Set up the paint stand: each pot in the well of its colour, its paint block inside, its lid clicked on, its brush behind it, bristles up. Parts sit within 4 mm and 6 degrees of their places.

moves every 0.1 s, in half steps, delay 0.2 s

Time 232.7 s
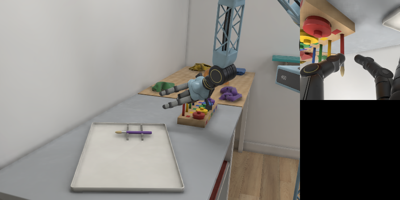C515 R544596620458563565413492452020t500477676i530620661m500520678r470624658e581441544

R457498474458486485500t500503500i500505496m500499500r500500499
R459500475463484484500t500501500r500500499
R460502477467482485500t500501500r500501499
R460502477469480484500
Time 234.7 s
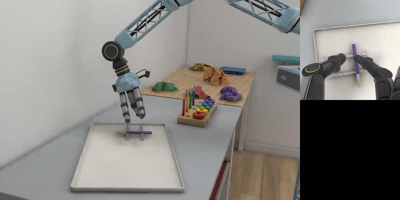C515 R494601584546588491491495401017t500479676i530623659m500519678r470625657e556472586

R478538480504488493500
R490530491
R497518497
hold
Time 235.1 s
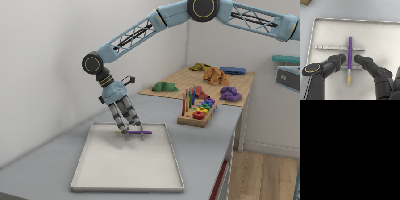C515 R487608578557582503506500400017t500479676i530623659m500519678r470625657e548494577

hold
hold
R500514500
R500526500
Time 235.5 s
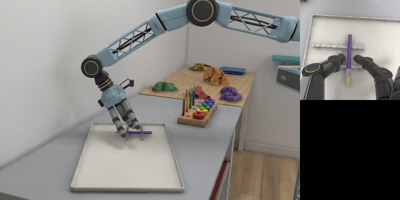C515 R486610577557582503506500400017t500479676i530623659m500519678r470625657e548496577

R500534502
R500530502t500502500i500502498m500498500
R502524500t500505500m500495500
R500518500
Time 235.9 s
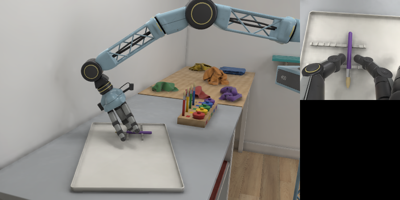C515 R486614577557582503506500400017t500479676i530623659m500519678r470625657e547500577

R500508500t500505500m500495500
R500502500t500502500m500495500
Rt500502499i500502498m500496498r500499501
Rt500505498i500499500m500492496r500494505
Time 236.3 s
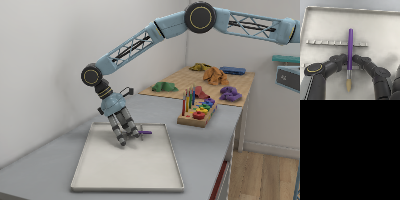C515 R486618578557582503506500400009t500483676i530622659m500515678r470625657e546502577

Rt500508497i500495504m500489495r500493506
Ri500493506r500492506
Rt500508497i500494505m500489496r500492506
Ri500495503r500492506
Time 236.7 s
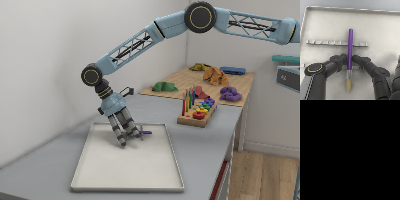C515 R486618578557582503506500400007t500483676i530617663m500514678r470620660e546502577

Ri500496503r500492505
Ri500498501r500492505
Rr500492505
R500494500r500492505
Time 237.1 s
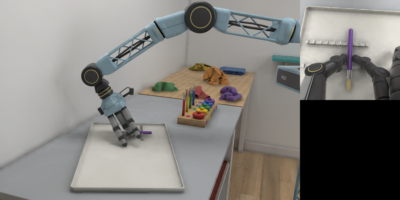C515 R486618578557582503506500400006t500484676i530607671m500514678r470612667e546502577

R500486500i500497502r500492505
R502474500i500495503r500492505
R503460503502500499500r500492504
R510444517502502499500
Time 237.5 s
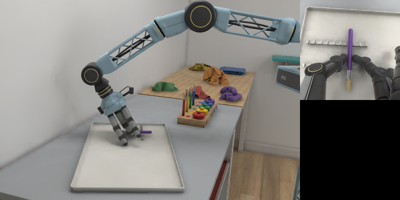C515 R486617577557582503506499400006t500484676i530608670m500514678r470604672e547501577

R520436536506508500500
R534442562517524498500i500498501r500497501e515434512
R544458579526542496500
R545476584533552494500
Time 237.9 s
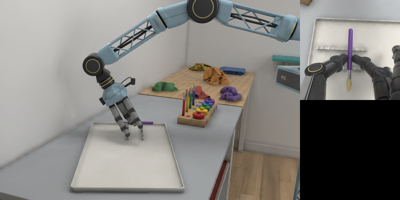C515 R488606581557582504504502400006t500484676i530603673m500514678r470597676e549491579

R544484586537554493500i500498501
R545490582539554493500
R544490579539554493500
R545490582539554492500
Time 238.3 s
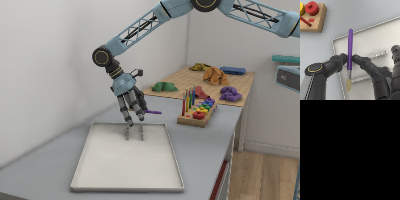C515 R497600598561580502471524407006t500484676i530601674m500514678r470594676e552482583

R543490583539554492500
R543490581541552492500
R545490582541552492500
R546492580539552492500
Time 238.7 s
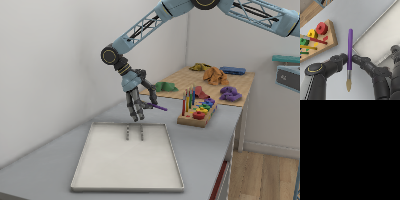C515 R507598615565576499441550437006t500484676i530600674m500514678r470594676e553479586

R543492581539552492500
R543492581542550490500e497514512
R545490582542550488500e495518513
R544492579542550488500e496520517
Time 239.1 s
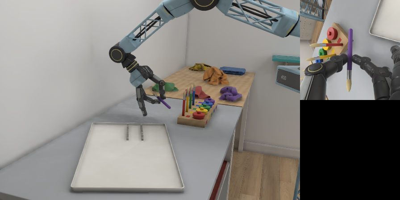C515 R516596632568573495427566480006t500484676i530600674m500514678r470594676e553479591

R545492584542550488500e496522524
R545490582542548488500
R544490579543548486500
R545492582543548486500
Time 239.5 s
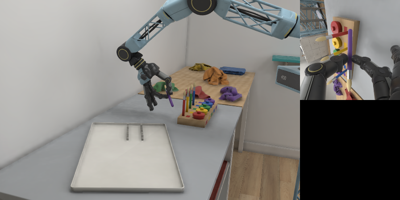C515 R526594650571570492435570529006t500484676i530600674m500513678r470594676e552483594

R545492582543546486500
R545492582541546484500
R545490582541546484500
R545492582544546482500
